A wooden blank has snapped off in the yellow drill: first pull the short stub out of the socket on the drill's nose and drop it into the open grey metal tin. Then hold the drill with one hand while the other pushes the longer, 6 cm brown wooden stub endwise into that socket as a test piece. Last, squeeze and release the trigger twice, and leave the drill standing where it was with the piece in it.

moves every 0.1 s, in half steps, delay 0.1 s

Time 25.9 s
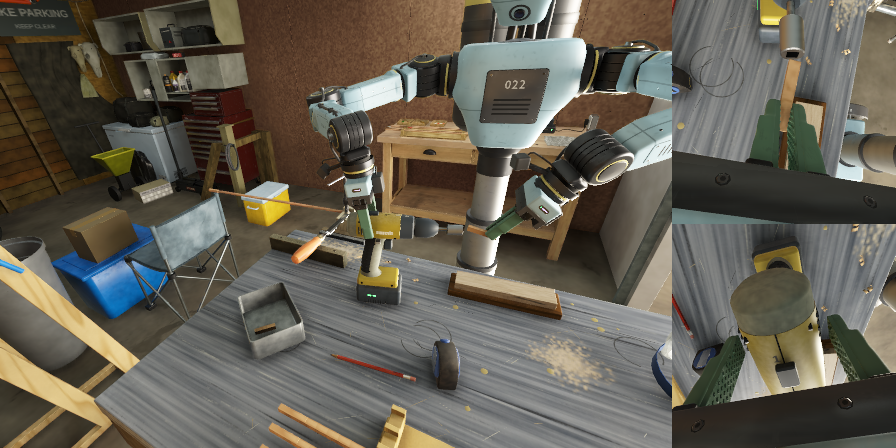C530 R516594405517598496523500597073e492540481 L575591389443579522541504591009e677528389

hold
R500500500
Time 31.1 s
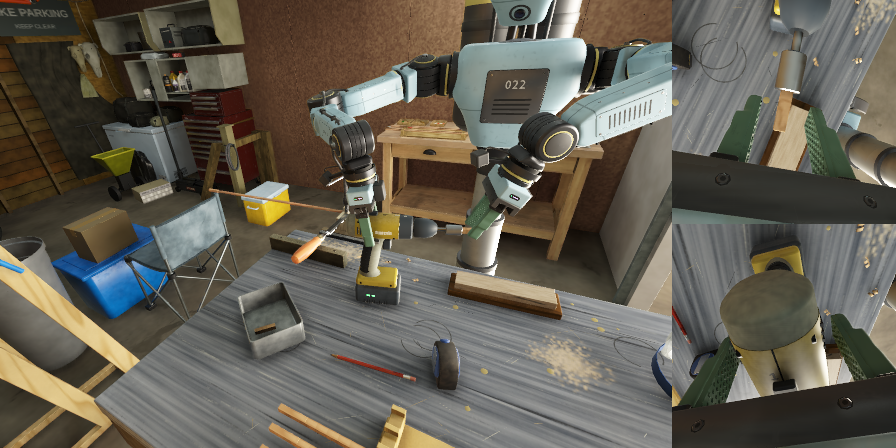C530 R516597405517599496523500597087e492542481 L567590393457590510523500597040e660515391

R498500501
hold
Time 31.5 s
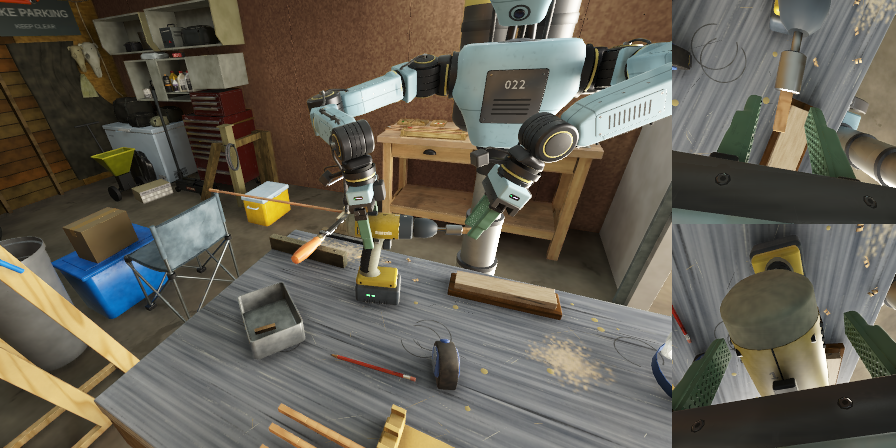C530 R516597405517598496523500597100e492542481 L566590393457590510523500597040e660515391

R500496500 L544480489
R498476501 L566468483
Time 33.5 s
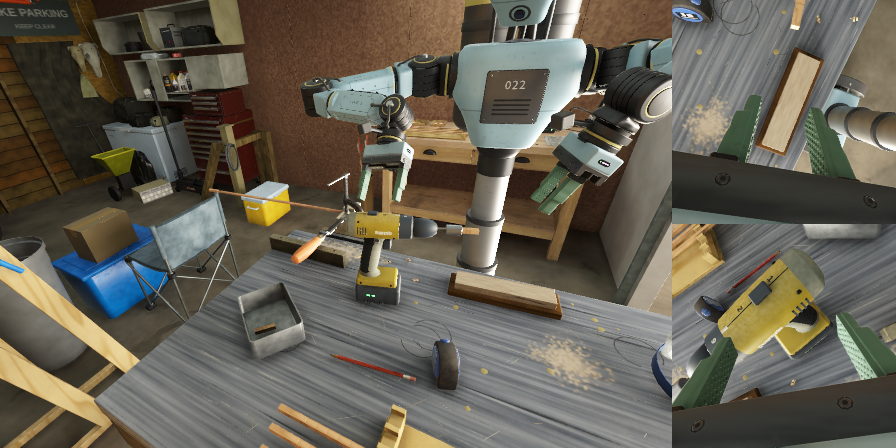C530 R520582417472574439423521560088e486535505 L594574386457590510523500597040e690507392

R505546497477462533500
R503550493479464529500
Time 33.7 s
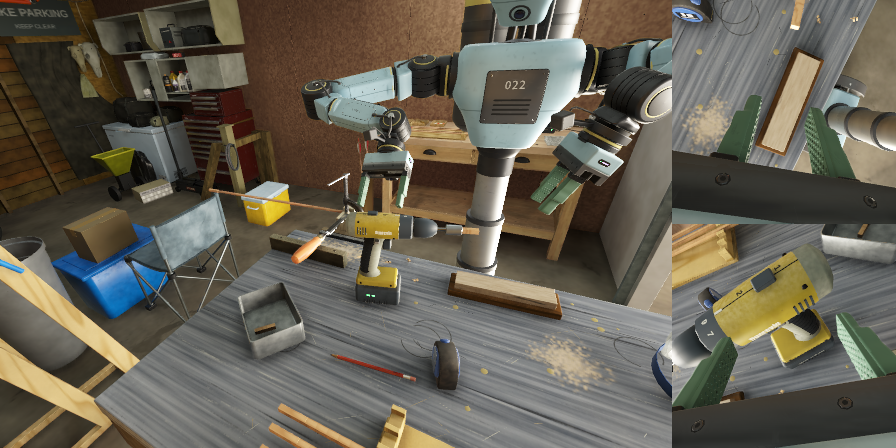C530 R521587417473565429413514546088e486538509 L594574386457590510523500597040e690507392

R503550493482468527500
R504540495488476521500
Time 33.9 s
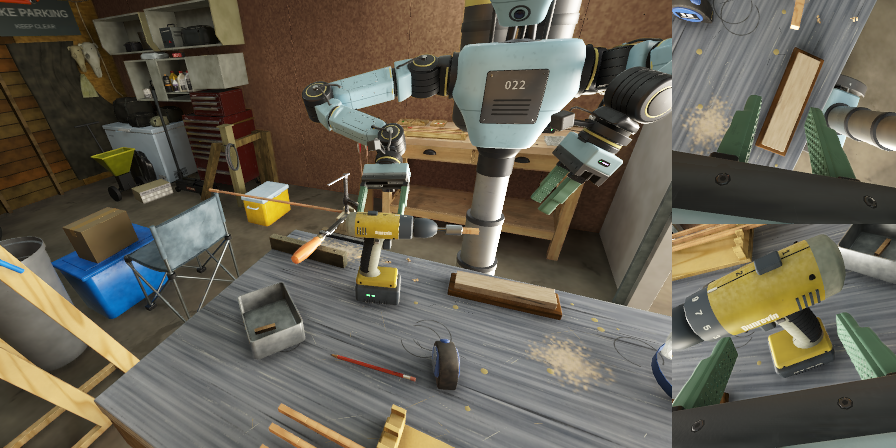C530 R521592417476556421406507534088e486540513 L594574386457590510523500597040e690507392

R502530496492484513500
R500516497496492508500
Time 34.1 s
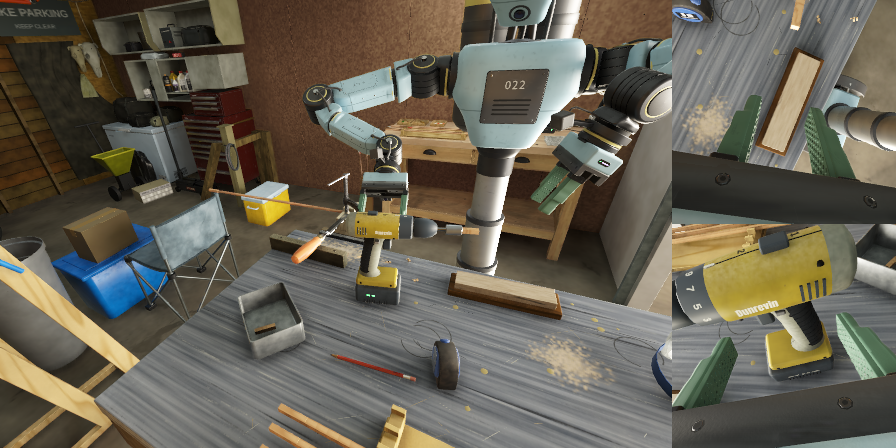C530 R522596416479551417403502526088e486542514 L594574386457590510523500597040e690507392

hold
hold
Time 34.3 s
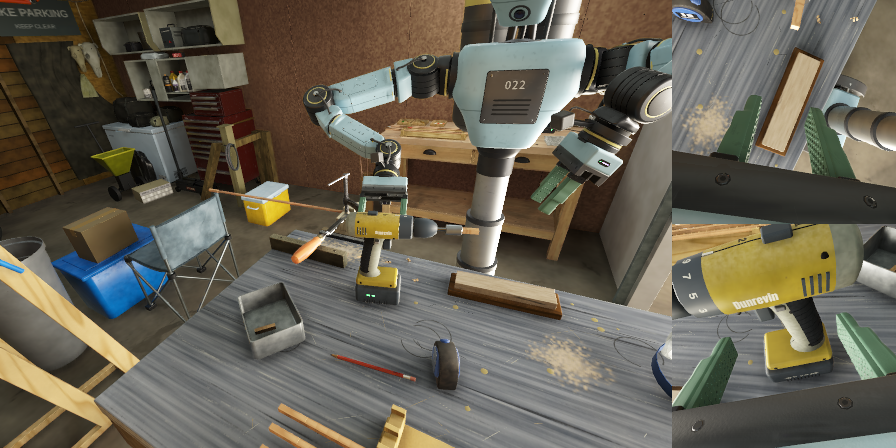C530 R522598416479550416403500524088e487543514 L594574386457590510523500597040e690507392

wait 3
R499498498
hold
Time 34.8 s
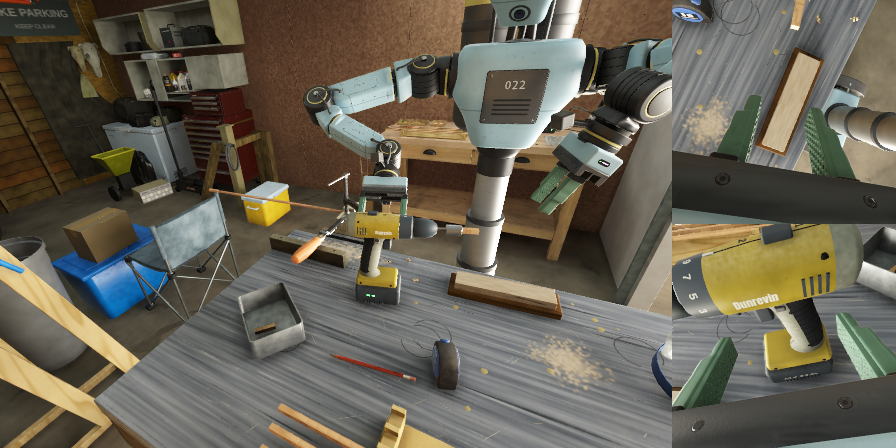C530 R522598416479550416403500524088e487543514 L594574386457590510523500597040e690507392

hold
hold
R493512480500500500497
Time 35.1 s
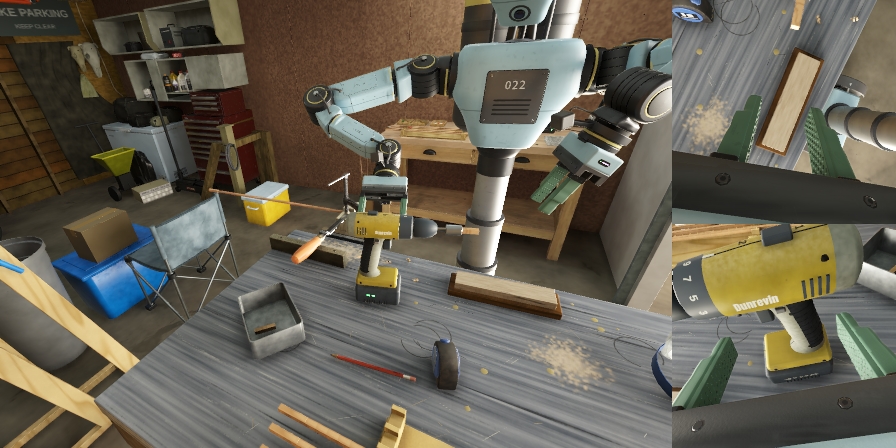C530 R521597416479550416403500524088e487543514 L594574386457590510523500597040e690507392

R490524461e501510467
R485536444500498500500e503514456
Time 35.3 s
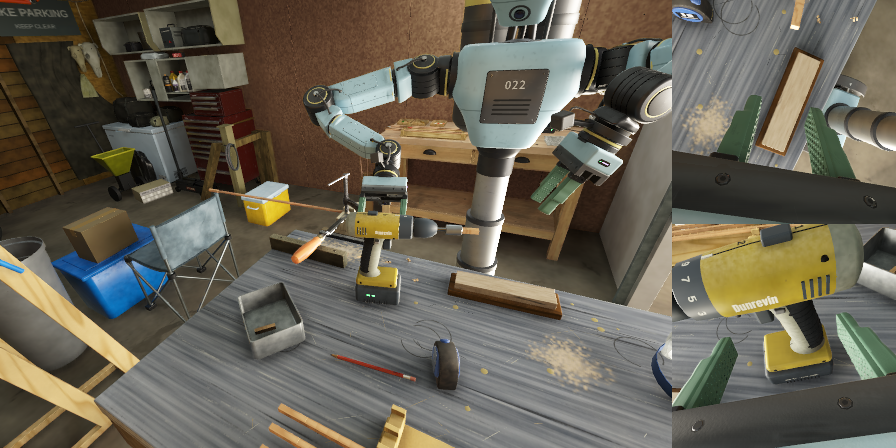C530 R521598414479550416403500524087e487544513 L594574386457590510523500597040e690507392

R485538437
R489534449
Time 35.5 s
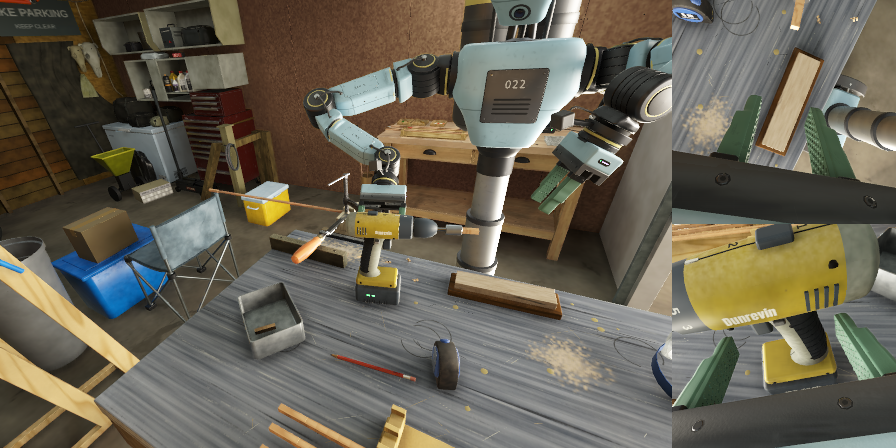C530 R519602408480550416403500523085e487545508 L594574386457590510523500597040e690507392

R492522464
R496512483
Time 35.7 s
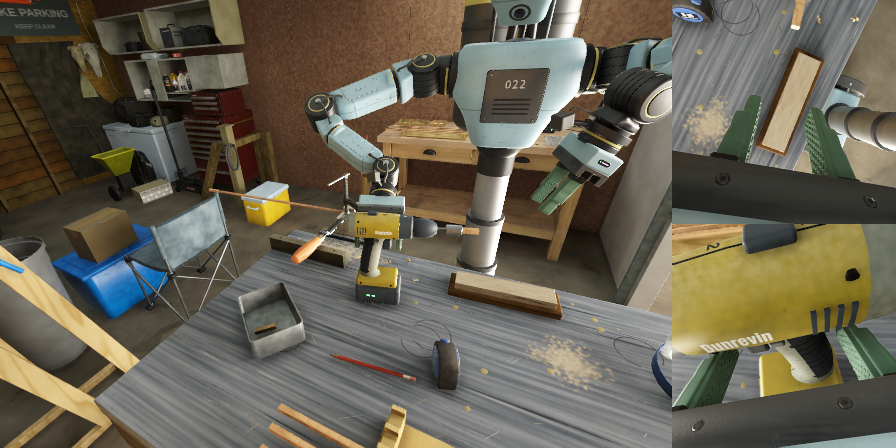C530 R518606402480550416403500523085e488548503 L594574386457590510523500597040e690507392

hold
R498500501
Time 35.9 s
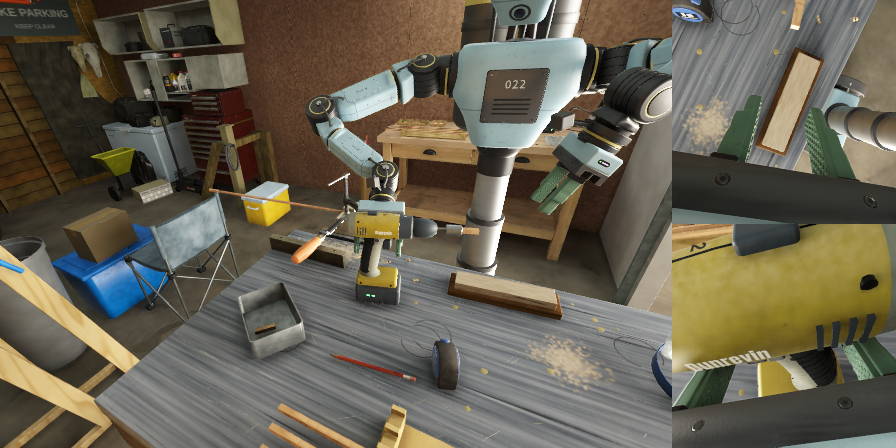C530 R517607400480550416403500523085e489549501 L594574386457590510523500597040e690507392

hold
R500500500500500500460
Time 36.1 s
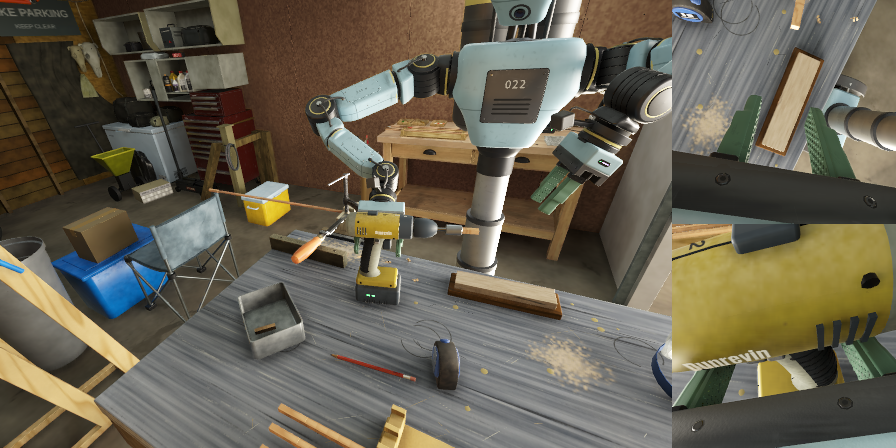C530 R517607400480550416403500523085e489549501 L594574386457590510523500597040e690507392

R500500500500500500460
R500500500500500500461
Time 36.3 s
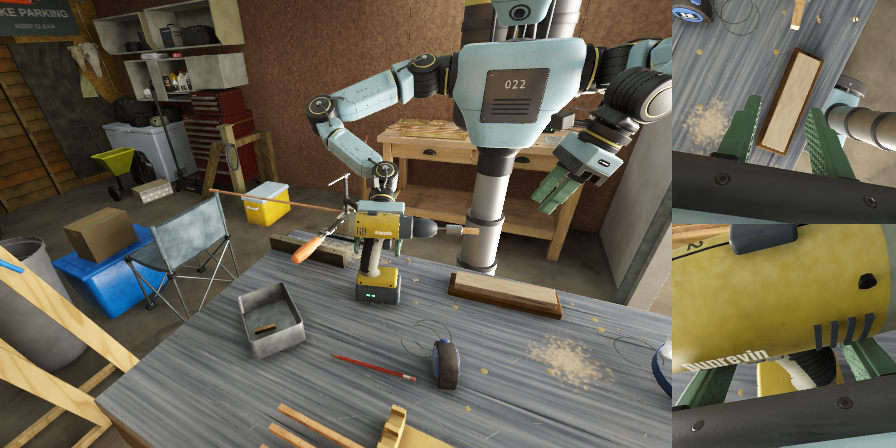C530 R517607400480550416403500523075e489549501 L594574386457590510523500597040e690507392

hold
hold
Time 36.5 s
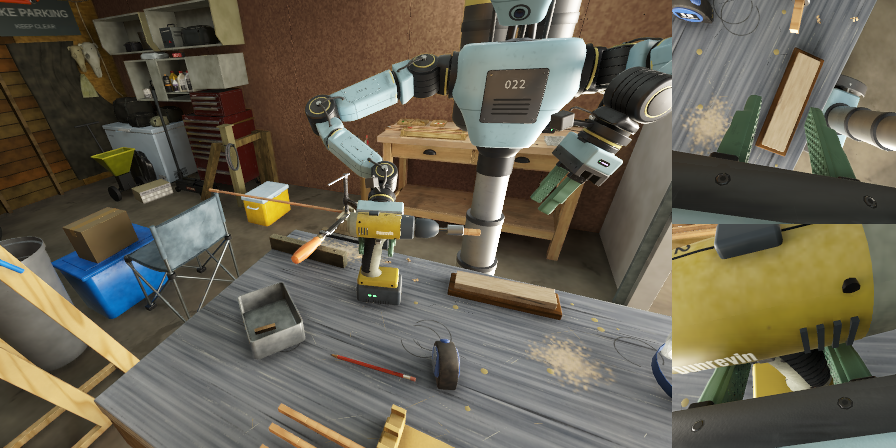C530 R517607400480550416403500523056e489548501 L594574386457590510523500597040e690507392

hold
R504500499499500498521
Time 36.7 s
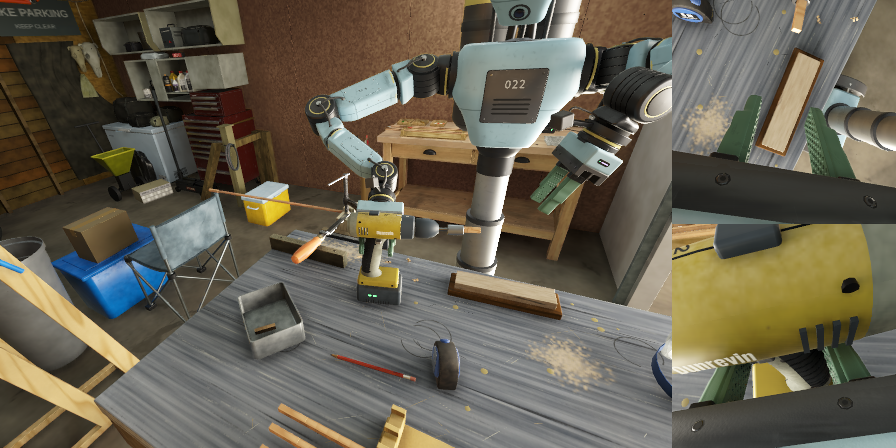C530 R517607400480550416403500523056e489548502 L594574386457590510523500597040e690507392

hold
hold
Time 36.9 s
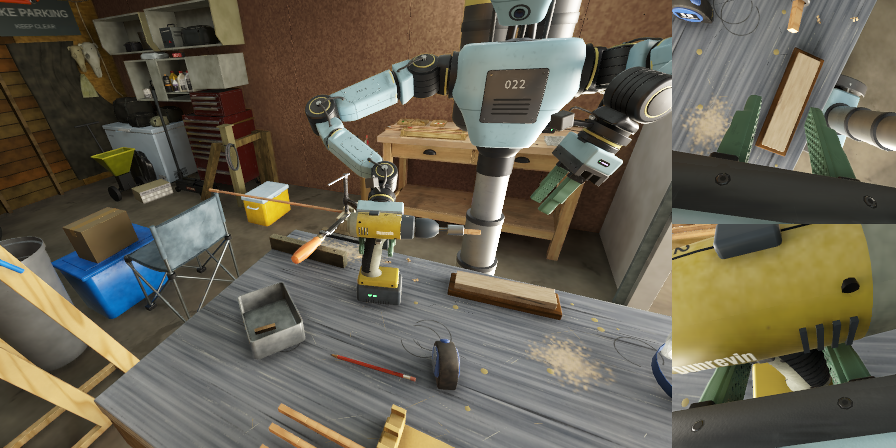C530 R517607400480550416403500523060e489549501 L594574386457590510523500597040e690507392

hold
hold
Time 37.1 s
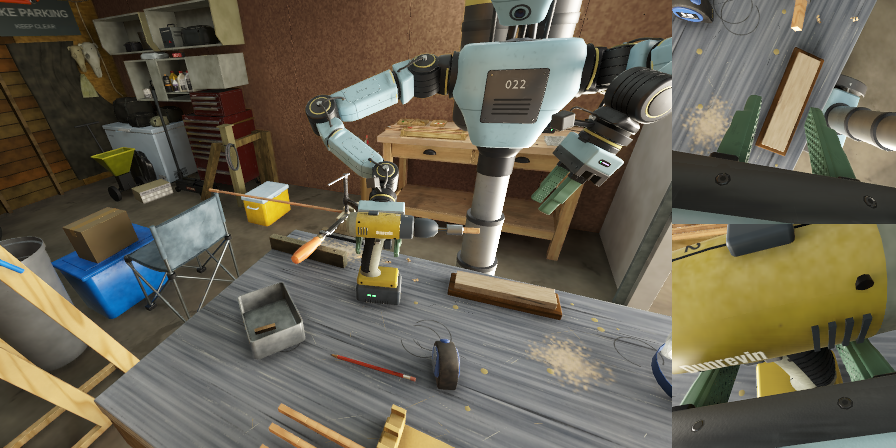C530 R517607400480550416403500523077e489549501 L594574386457590510523500597040e690507392

R500500500500500500460
hold
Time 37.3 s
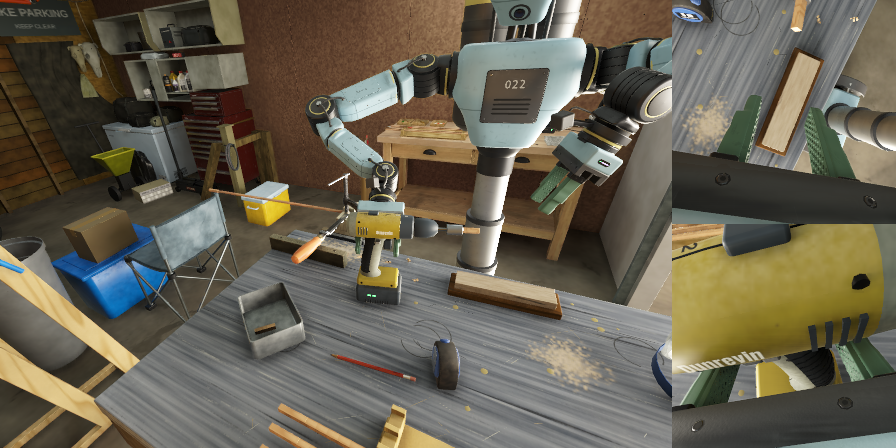C530 R517607400480550416403500523077e489549501 L594574386457590510523500597040e690507392

hold
hold
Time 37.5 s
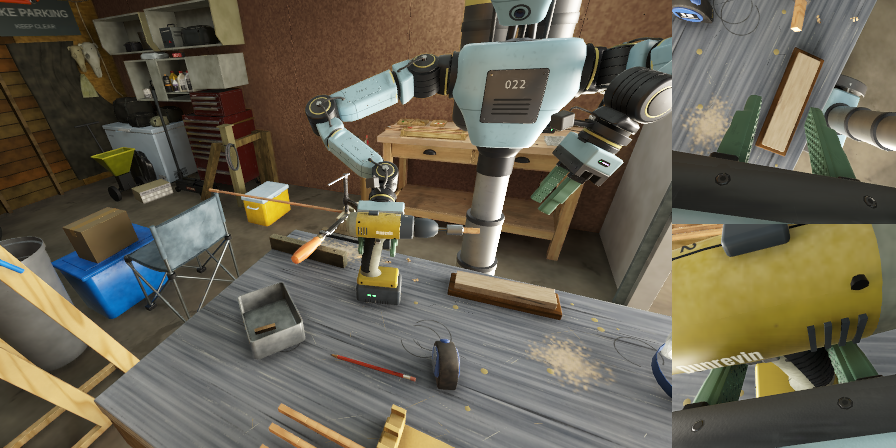C530 R517607400479550416403500524056e489549502 L594574386457590510523500597040e690507392

hold
hold
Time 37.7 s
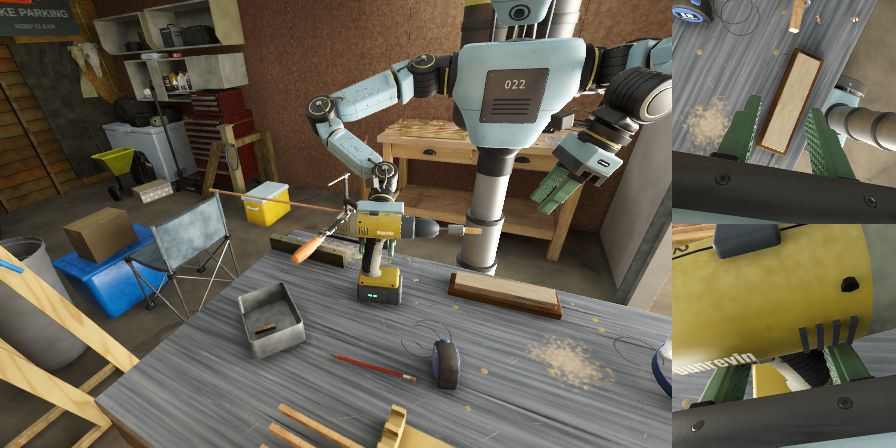C530 R517607400480550416403500524056e489549501 L594574386457590510523500597040e690507392

R504500499502498499540
hold
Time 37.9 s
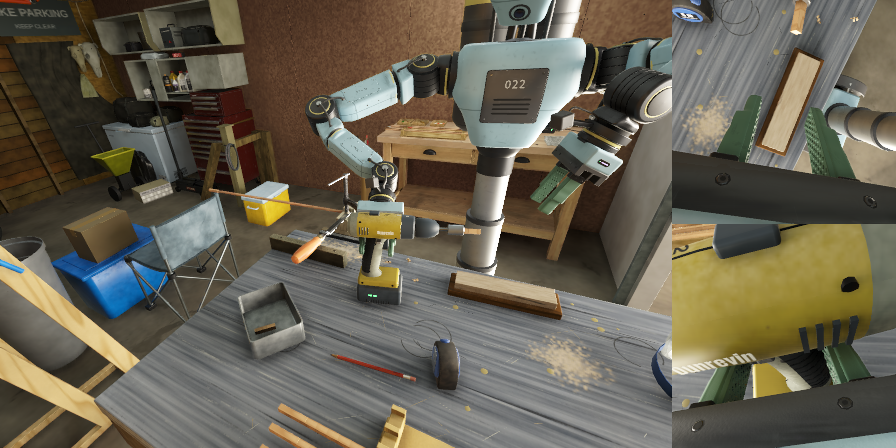C530 R517607400480550416403500524056e489549501 L594574386457590510523500597040e690507392

hold
hold
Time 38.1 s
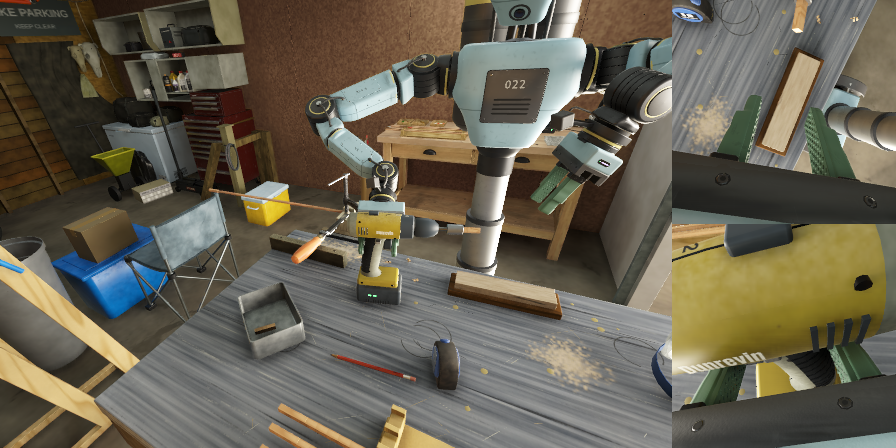C530 R518607400480550416403500523072e489549501 L594574386457590510523500597040e690507392

hold
hold
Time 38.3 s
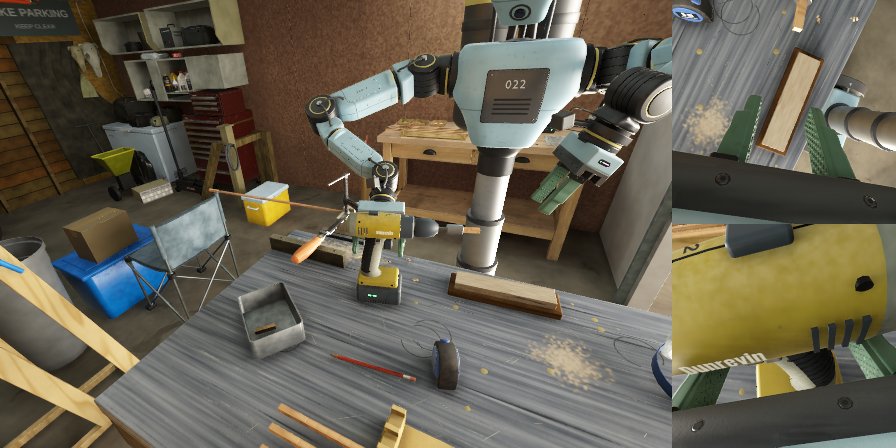C530 R518607400480550416403500523096e489548501 L594574386457590510523500597040e690507392

hold
hold
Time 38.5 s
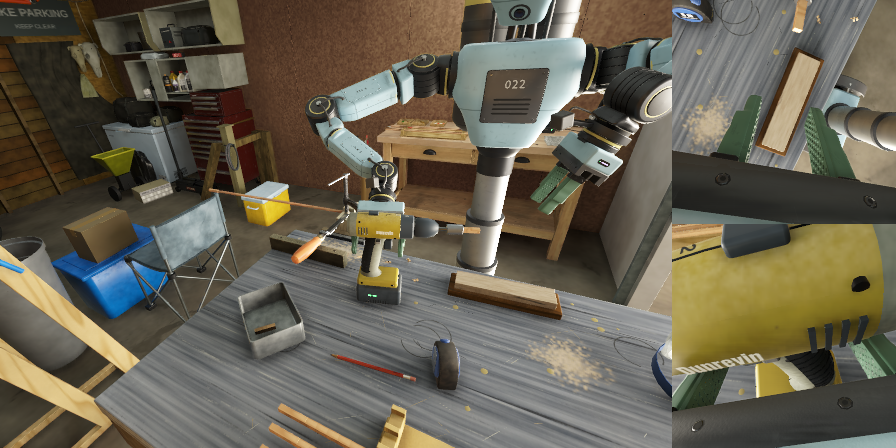C530 R517607400481550416403500523096e489548501 L594574386457590510523500597040e690507392

hold
hold
hold
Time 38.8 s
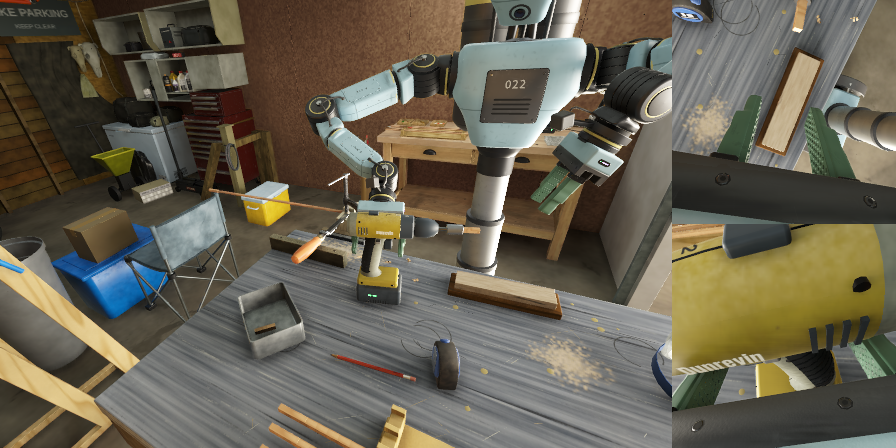C530 R517607400481550416403500523096e489548501 L594574386457590510523500597040e690507392

R501500502
hold
hold
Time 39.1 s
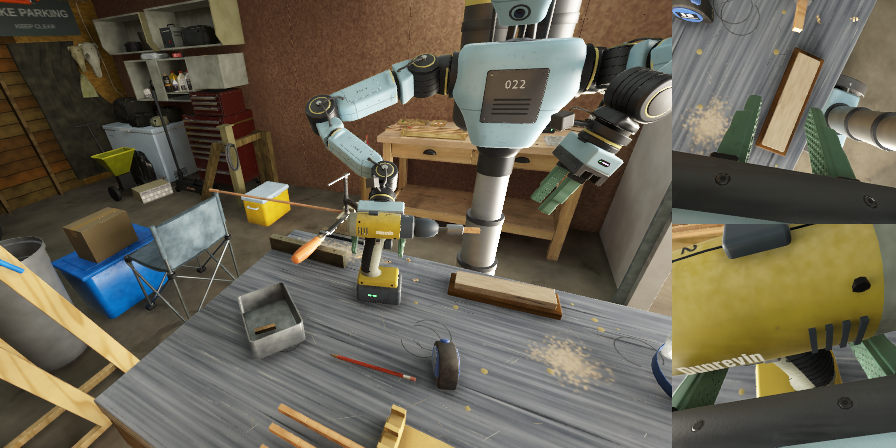C530 R517607400480550416403500523096e489548501 L594574386457590510523500597040e690507392

hold
R503492518500500500503
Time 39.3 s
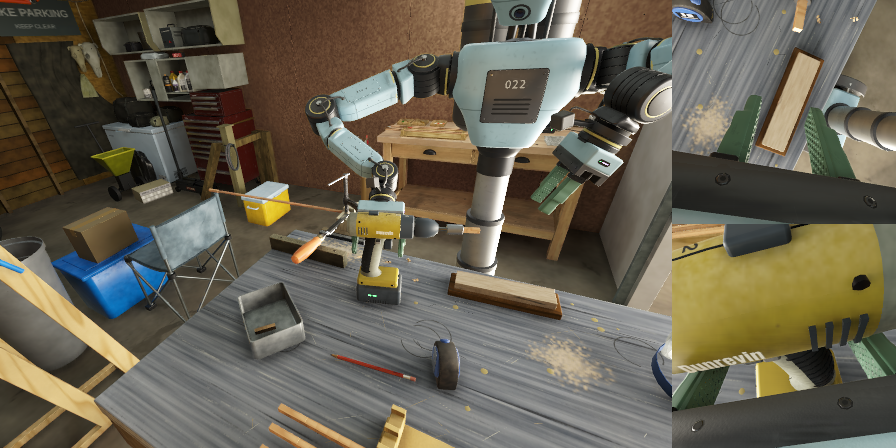C530 R518607400480550416403500523096e489548502 L594574386457590510523500597040e690507392

R509480538
R512472552
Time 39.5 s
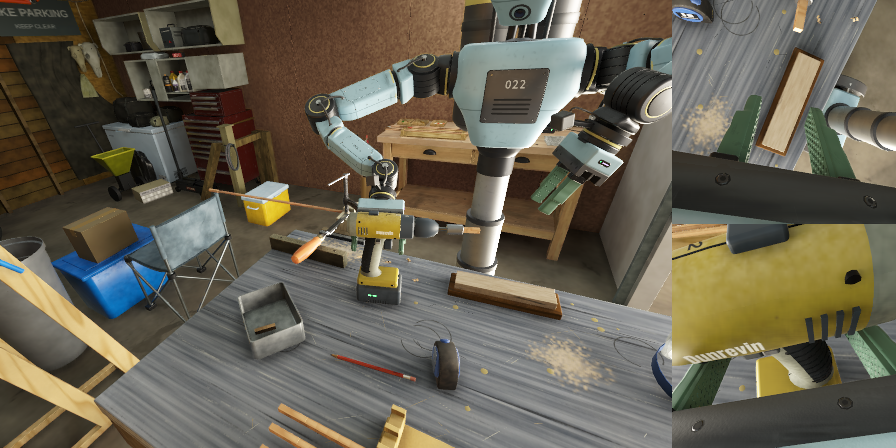C530 R518606403480550416403500523099e488548503 L594574386457590510523500597040e690507392

R512470560
R508468560
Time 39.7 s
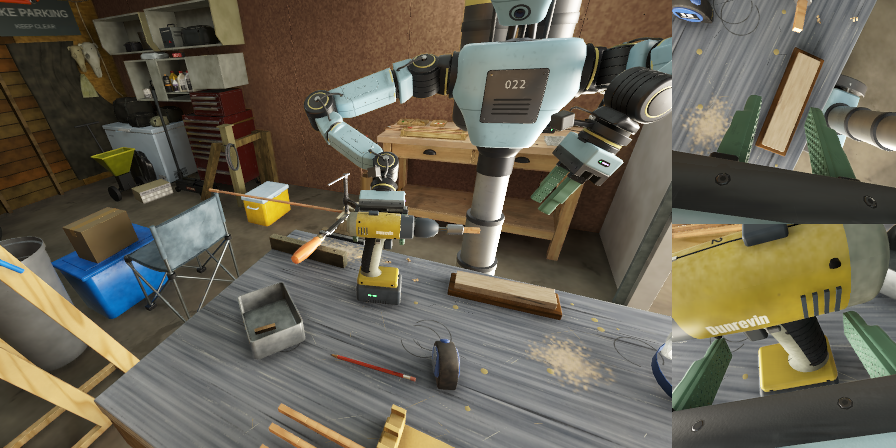C530 R519603409480550416403500523099e487546507 L594574386457590510523500597040e690507392

R498464560
R475460559
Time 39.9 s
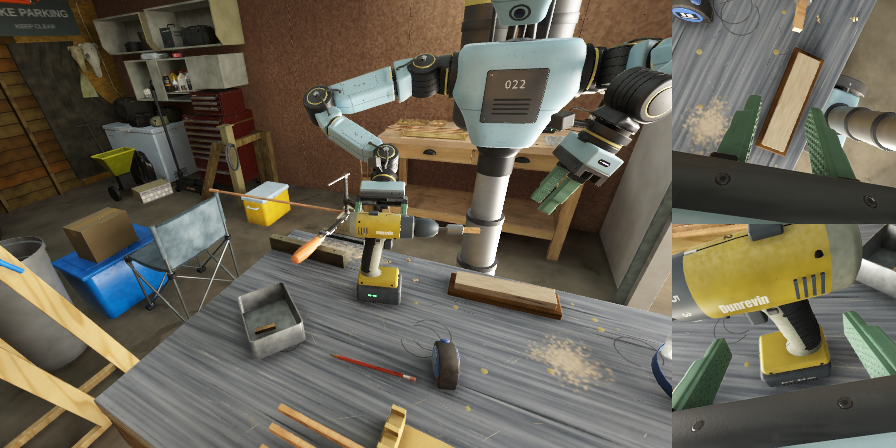C530 R520599416480550416403500523099e487543513 L594574386457590510523500597040e690507392

R453456558
R441454559
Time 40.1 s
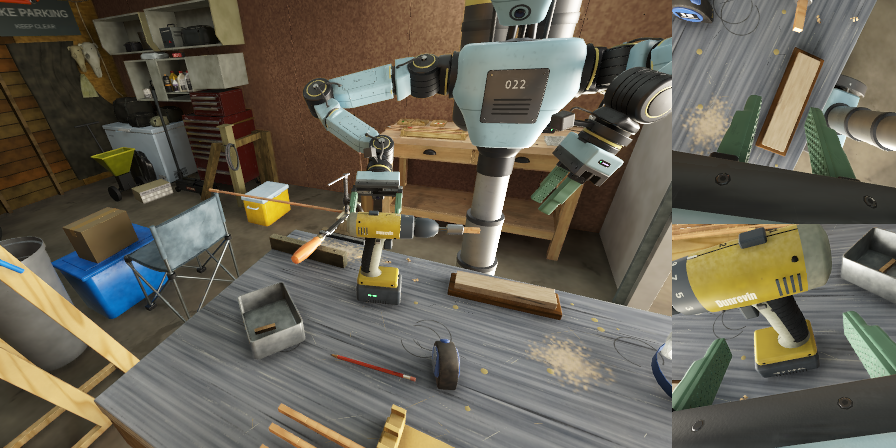C530 R517595422480550416403500523099e487539521 L594574386457590510523500597040e690507392

R439454560
R444456559
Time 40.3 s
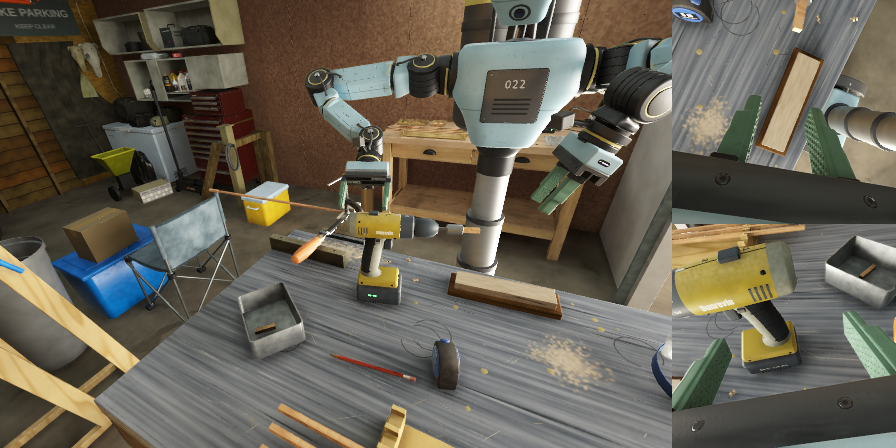C530 R510590429480550416403500523099e488532532 L594574386457590510523500597040e690507392

R447460554
R460468540
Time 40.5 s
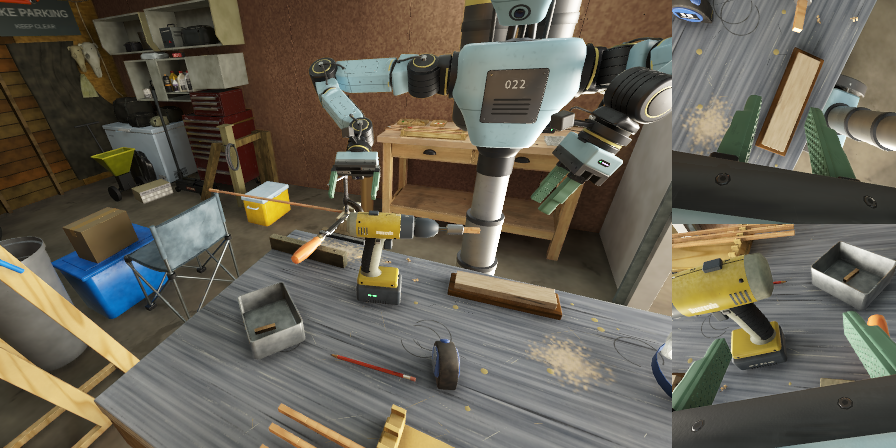C530 R504585435480550416403500523099e491525542 L594574386457590510523500597040e690507392

R472478527
R485490513
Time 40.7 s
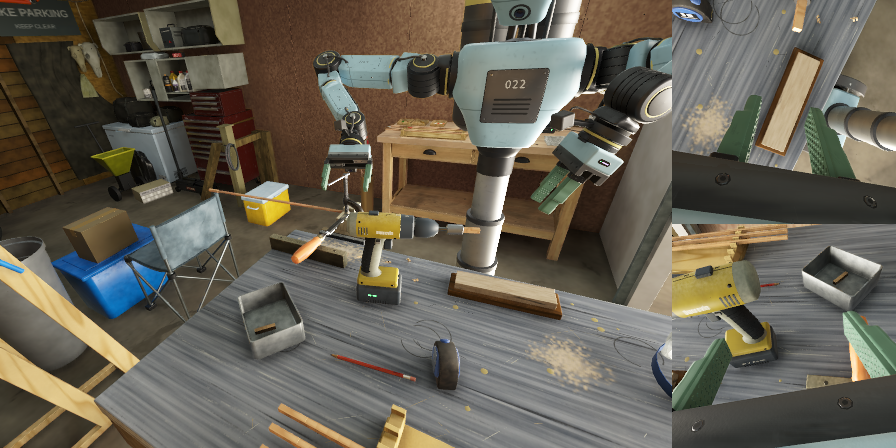C530 R500582439481550416403500523099e495521549 L594574386457590510523500597040e690507392

hold
hold
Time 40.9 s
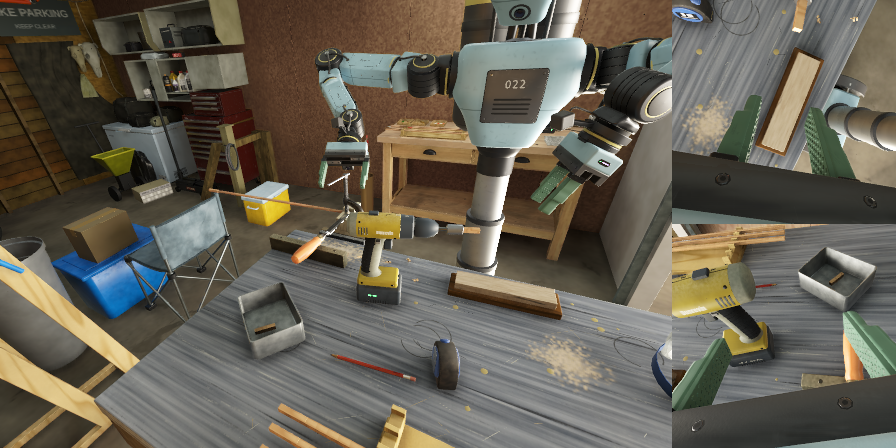C530 R499581440481550416403500523099e496519551 L594574386457590510523500597040e690507392

hold
hold
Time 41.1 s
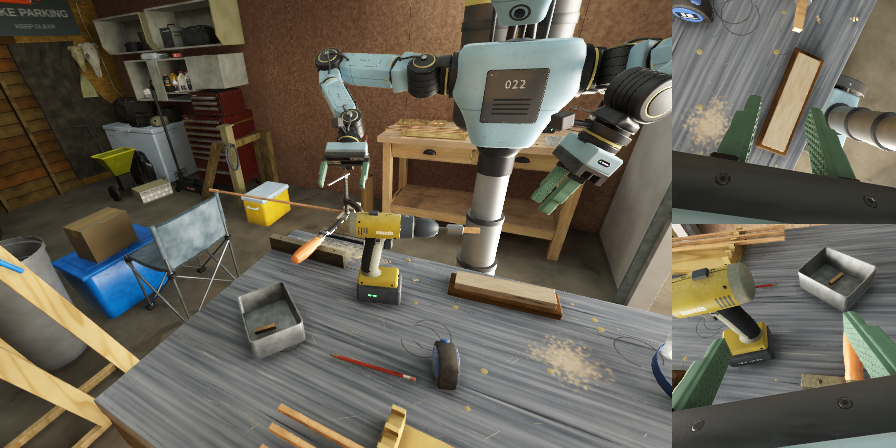C530 R499581440481550416403500523099e496519551 L594574386457590510523500597040e690507392

hold
hold
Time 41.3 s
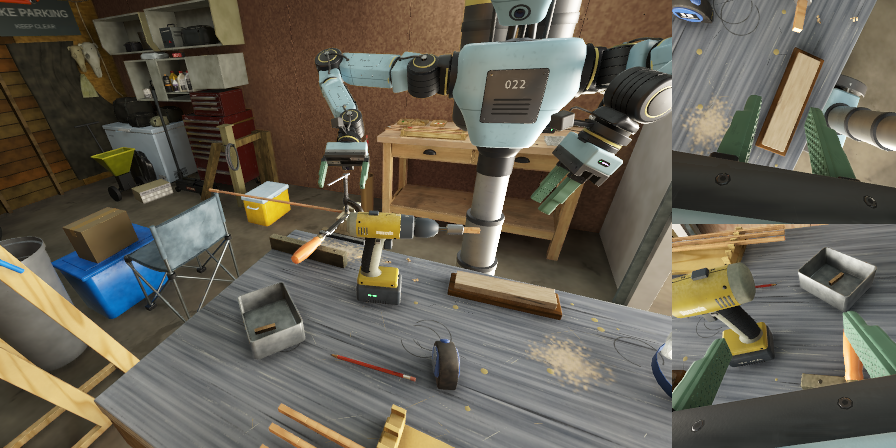C530 R499581440480550416403500523099e496519551 L594574386457590510523500597040e690507392

hold
hold
